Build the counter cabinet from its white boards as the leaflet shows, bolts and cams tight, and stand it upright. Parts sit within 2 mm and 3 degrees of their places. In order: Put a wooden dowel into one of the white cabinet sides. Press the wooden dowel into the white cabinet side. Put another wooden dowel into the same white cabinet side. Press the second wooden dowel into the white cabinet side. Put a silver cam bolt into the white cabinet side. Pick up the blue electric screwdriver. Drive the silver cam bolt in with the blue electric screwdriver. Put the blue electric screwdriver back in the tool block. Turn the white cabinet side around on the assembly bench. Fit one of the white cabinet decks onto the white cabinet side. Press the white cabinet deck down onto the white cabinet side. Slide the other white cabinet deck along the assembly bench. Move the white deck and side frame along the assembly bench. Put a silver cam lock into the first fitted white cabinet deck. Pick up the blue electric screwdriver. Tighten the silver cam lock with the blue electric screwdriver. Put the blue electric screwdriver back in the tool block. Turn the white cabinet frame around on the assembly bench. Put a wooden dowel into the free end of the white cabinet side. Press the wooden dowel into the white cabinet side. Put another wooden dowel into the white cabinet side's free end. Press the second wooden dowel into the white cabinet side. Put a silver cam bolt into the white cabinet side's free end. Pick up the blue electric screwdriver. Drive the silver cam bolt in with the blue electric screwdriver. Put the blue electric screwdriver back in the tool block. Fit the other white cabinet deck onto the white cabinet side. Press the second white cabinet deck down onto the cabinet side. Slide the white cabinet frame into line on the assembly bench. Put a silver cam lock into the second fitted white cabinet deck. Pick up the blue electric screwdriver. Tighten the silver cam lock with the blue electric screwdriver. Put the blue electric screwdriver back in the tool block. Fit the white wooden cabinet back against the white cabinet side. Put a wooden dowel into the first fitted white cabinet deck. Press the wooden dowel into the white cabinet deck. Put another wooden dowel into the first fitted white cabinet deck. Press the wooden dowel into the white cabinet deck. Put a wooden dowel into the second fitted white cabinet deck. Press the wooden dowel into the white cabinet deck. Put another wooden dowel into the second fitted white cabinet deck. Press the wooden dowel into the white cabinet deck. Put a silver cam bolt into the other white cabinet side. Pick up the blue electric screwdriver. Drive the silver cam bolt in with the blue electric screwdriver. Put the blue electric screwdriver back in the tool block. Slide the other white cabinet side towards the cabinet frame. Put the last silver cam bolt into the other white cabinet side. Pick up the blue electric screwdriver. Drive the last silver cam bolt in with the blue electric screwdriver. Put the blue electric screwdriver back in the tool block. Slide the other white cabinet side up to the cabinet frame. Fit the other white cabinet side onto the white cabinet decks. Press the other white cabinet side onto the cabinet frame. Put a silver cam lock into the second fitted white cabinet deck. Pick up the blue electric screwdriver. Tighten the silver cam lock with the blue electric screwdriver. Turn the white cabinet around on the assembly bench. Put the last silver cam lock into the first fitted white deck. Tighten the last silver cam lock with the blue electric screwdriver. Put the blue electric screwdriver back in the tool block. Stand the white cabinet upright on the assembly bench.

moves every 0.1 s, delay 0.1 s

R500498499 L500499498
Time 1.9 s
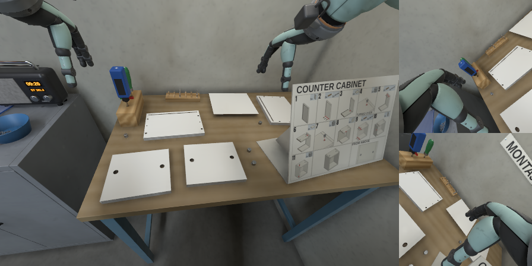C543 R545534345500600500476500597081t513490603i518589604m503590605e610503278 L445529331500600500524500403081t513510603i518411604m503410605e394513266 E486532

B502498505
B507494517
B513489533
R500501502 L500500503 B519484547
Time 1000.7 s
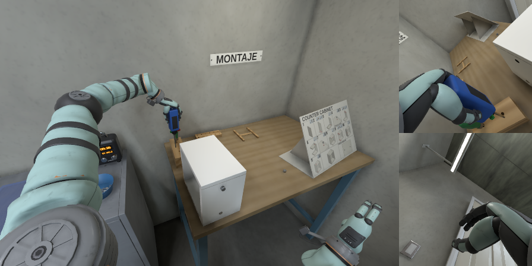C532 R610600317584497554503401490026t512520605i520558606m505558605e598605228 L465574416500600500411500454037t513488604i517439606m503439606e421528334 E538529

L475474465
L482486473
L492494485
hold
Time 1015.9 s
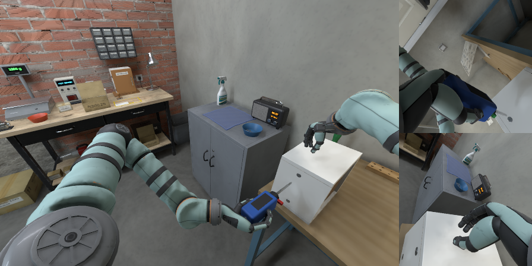C532 R590577358500600500513500599018t513524605i520554606m505555605e592548263 L540601321586500551449500586037t516488604i518439605m504439605e438557346 E538529

hold
L500498498
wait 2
B502506500
B506516500
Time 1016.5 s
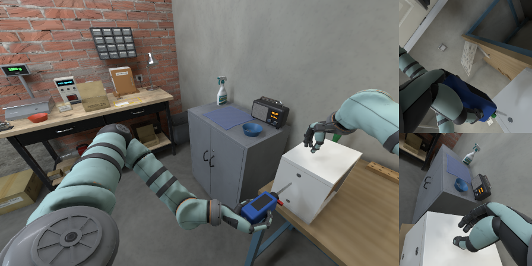C532 R590577359500600500514500599018t513524605i520554606m505555605e592548264 L540601321586500551449500586037t517488604i518439605m504439605e437557347 E538529

B510527501
B513537501
B516546501
Lt498482497m500508497 B518553501
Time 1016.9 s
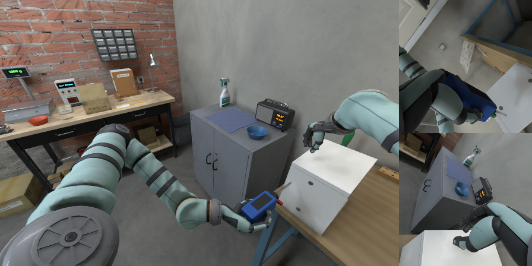C532 R590577359500600500513500599018t513524605i520554606m505555605e591548264 L539602321586500551449500586037t517488604i518439605m504439605e437557347 E538529

B520557501
B521560501
B522561501
B521560502
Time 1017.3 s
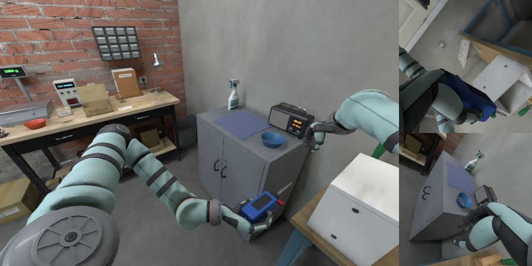C532 R590577358500600500514500599018t513524605i520554606m505555605e592548263 L540602320586500551449500586037t516488604i518439605m504439605e438557346 E538529

R500498498 B520556502
B518550501
B516543501
B512534501
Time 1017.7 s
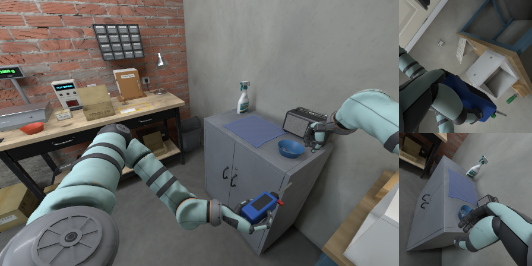C532 R591577358500600500514500599018t513524605i520554606m505555605e594548261 L540602320586500551449501586037t516488604i518439605m504439605e439557345 E538529

B508524500
B504513500
hold
hold
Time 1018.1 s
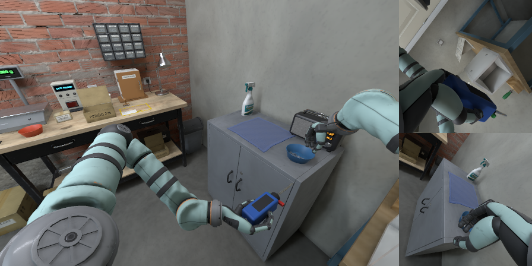C532 R591577357500600500514500599018t513524605i520554606m505555605e594548261 L540602319586500551449500586037t516488604i518439605m504439605e439557345 E538529

hold
hold
hold
hold
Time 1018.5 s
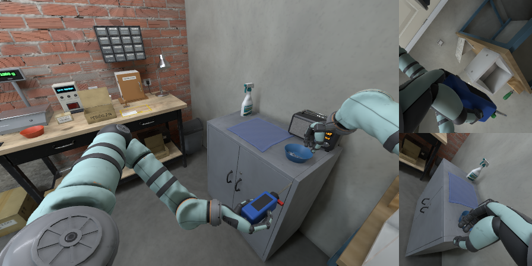C532 R590577359500600500513500599018t513524605i520554606m505555605e592548263 L540602321586500551449500586037t516488604i518439605m504439605e437557346 E538529

L499498499
hold
hold
hold
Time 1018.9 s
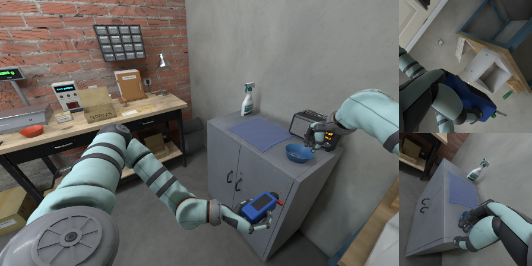C532 R590577358500600500514500599018t513524605i520554606m505555605e592548263 L540602320586500551449500586037t516488604i518439605m504439605e438557346 E538529

E493500
E474502
E445504
Lt500482497i499514497 E413507
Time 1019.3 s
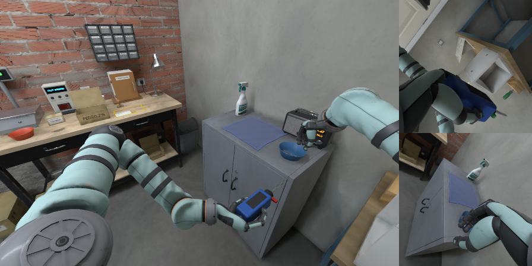C532 R578577366500600500504500600018t513524605i520554606m505555605e589548271 L531601324581500559441500581037t516488604i518439605m504439605e427556340 E533529

E384510
E362511
E350512
E349512
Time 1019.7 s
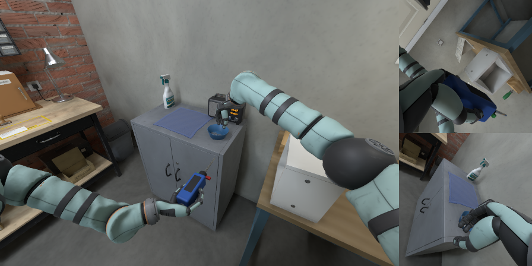C535 R496576388500600500451500587018t513524605i520554606m505555605e555547313 L479600327538500593407500538037t516488604i518439606m504439605e382556286 E501532

E358512
E376510
E403508
E437505
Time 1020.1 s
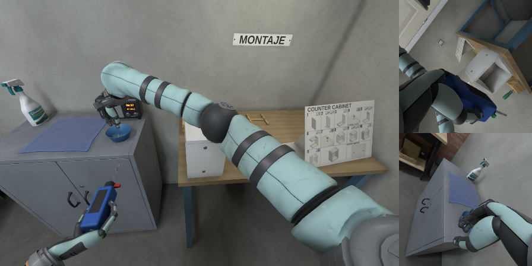C538 R413575362500600500412500547018t513524605i520554606m505555605e504546330 L431600301482500598402500482037t516488604i518439606m504439605e372555215 E469535

hold
hold
hold
hold
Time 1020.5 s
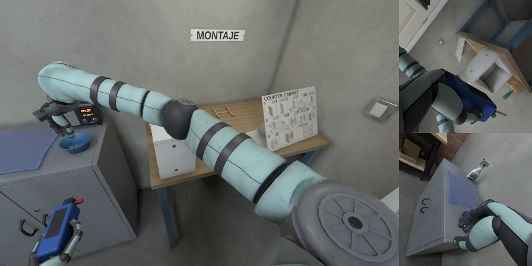C538 R399575351500600500407500537018t513524605i520554606m505555605e493546330 L424600293471500596404500471037t516488604i518439606m504439605e374555200 E462535

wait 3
Rt500498500i500503500m500501500
Rt500490502i500511502m500507502
Rt500479502i499522502m500514503
Rt500473500i498524500m499526501
Rt500474497i498522497m498528499
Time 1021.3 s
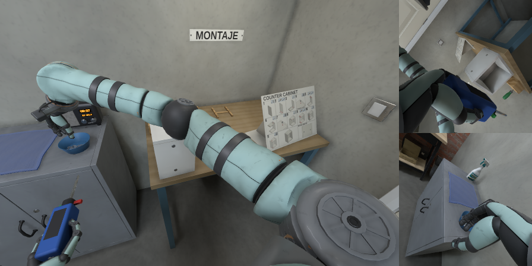C538 R399575351500600500407500537043t512511607i520569608m505564607e493546330 L424600293471500596404500471037t516488604i518439606m504439605e374555200 E462535

Ri499515497
Rm499512498
Ri500505499
Rt501500500i500499500m500501499
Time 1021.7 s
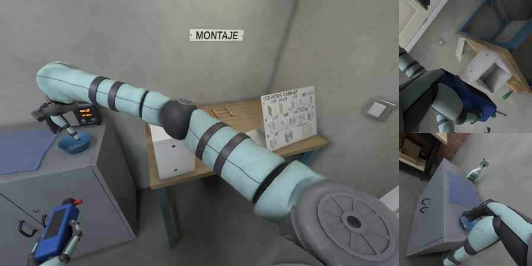C538 R399575351500600500407500537081t512491604i518588605m504588606e493546330 L424600293471500596404500471037t516488604i518439606m504439605e374555200 E462535

R505498500502503498500t500506501i500492501m500494500
R510497500504507495500t500512501i500487501m500488500
R519502502506511491500t500514501m500488500
R529510504508515488500t500512500m500488500
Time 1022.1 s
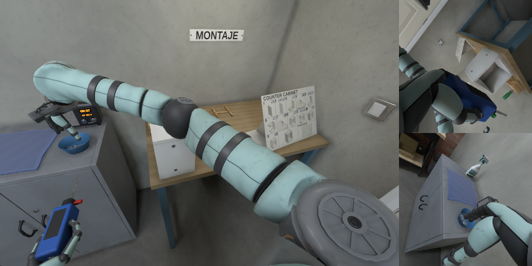C538 R402575351506600504410503544069t513498605i518577607m504581605e494545331 L424600293471500596404500471037t516488604i518439606m504439605e374555200 E462535

R537517505509518486500t500510500i500495499m500488500
R543523507510519485500t500509500i500491500m500489500
R547528508510519485500t500504500i500498500m500499500
R548531508510519485500t500506500i500497500m500500499
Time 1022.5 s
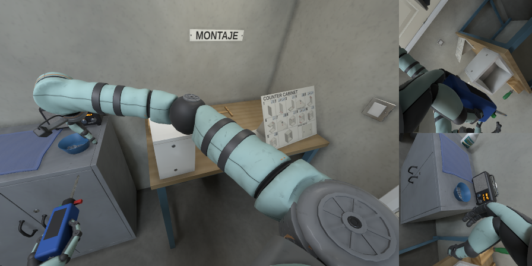C538 R419584355528595513427512567046t513510605i518569606m504568605e499546336 L424600293471500596404500471037t516488604i518439606m504439605e374555200 E462535

R548532508510519485500t500502500i500498500m500498500
R547532508509519485500t500501500i500499500m500498500
R547533508509519484500t500504499i500496499m500496500
R547534508510519484500t500501500i500499500m499500500
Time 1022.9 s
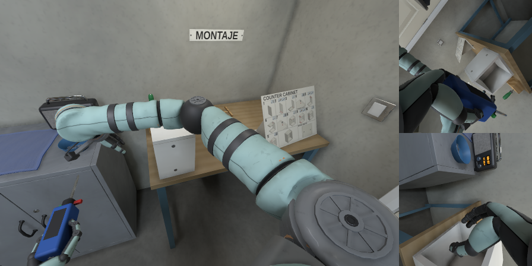C538 R440599358552584515452514586042t513513605i518568606m504567605e503549338 L424600293471500596404500471037t516488604i518439606m504439605e374555200 E462535

R541530507509517486500t500505499i500496499m500498499 Lt498482497m500509496
R532524505507514489500t500498500i500499500m500499500
R520515502504509493500
R509505501
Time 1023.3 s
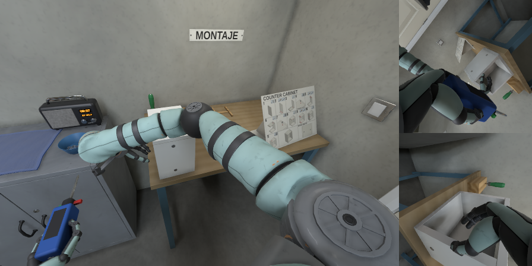C538 R455611361569571510475510596037t513515604i518565605m503566605e502552337 L424600293471500596404500471037t516488604i518439606m504439605e374555200 E462535

hold
R502498499500500500500
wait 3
R501499499
hold
R501499499
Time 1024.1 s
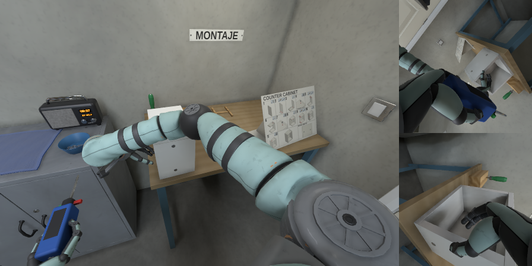C538 R456612361571570510477510597040t513513604i518565605m503565605e502552337 L424600293471500596404500471037t516488604i518439606m504439605e374555200 E462535

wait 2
R503500500
R508505501
R514511503
R517514503
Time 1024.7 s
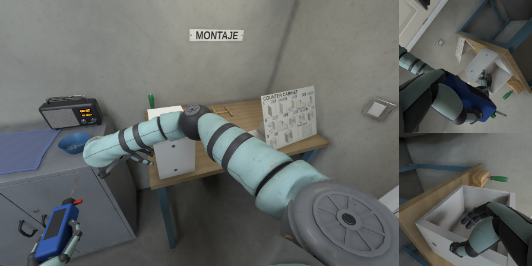C538 R458614362571570510477510597040t513513604i518565605m503565605e504554338 L424600293471500596404500471037t516488604i518439606m504439605e374555200 E462535

R518514502
R517514502
R516513501
R510507500
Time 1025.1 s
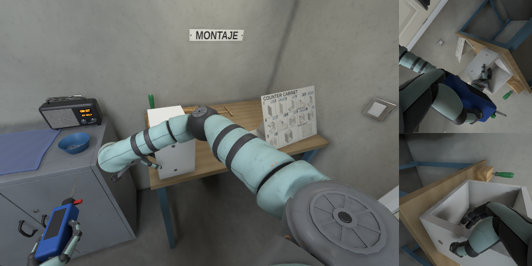C538 R465621363571570510477510597040t513513604i518565605m503565605e509557341 L424600293471500596404500471037t516488604i518439606m504439605e374555200 E462535

hold
hold
hold
Rt500505500i500495500m500495500
hold
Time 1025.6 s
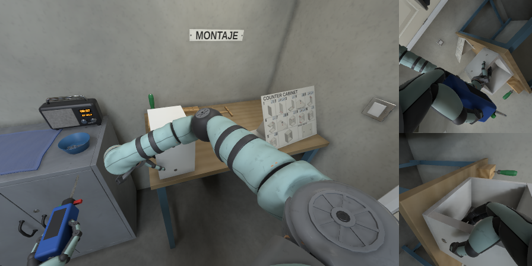C538 R466622363571570510477510597038t513514604i518565605m503565605e509557341 L424600293471500596404500471037t516488604i518439606m504439605e374555200 E462535

Ri500495500m500495500
Rt500504500i500495500m500495500
Rt500504500i500495500m500495500
Rt500504500i500495500m500495500
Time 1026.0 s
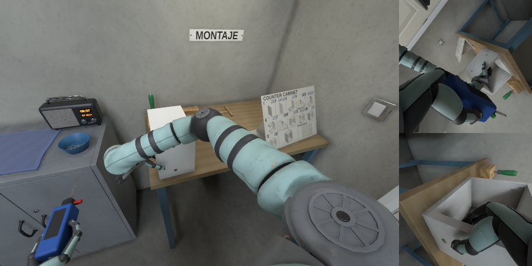C538 R466622363571570510477510597026t513519604i518558605m504558605e509557341 L424600293471500596404500471037t516488604i518439606m504439605e374555200 E462535

Rt500504500i500495500m500495500
Rt500504500i500495500m500495500 Lt500482497
Rt500504500i500495500m500495500
Rt500504500i500495500m500495500
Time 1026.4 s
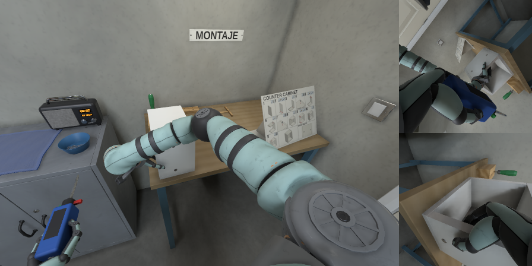C538 R466622363571570510477510597017t513523604i518553606m504553605e509557341 L424600293471500596404500471037t516488604i518439606m504439605e374555200 E462535

R502499499t500504500i500499500m500500499
Rt500505500m500501500
Rt500506498i500494498m500497499
Rt502516494i499486495m500492497
